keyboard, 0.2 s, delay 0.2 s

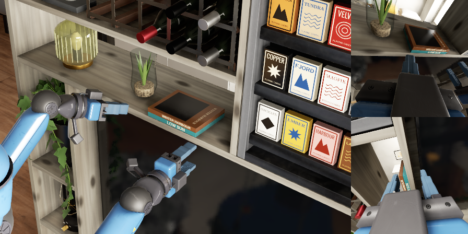R 52 898 1229, 57 0 82, 0 100 0, 51. L -129 844 1376, 83 32 46, 53 -17 -83, 0. Camera 2144, 1 53 85, 100 -2 0

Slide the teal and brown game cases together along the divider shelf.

R> d12 f3 w17 L> d17 f5 w15
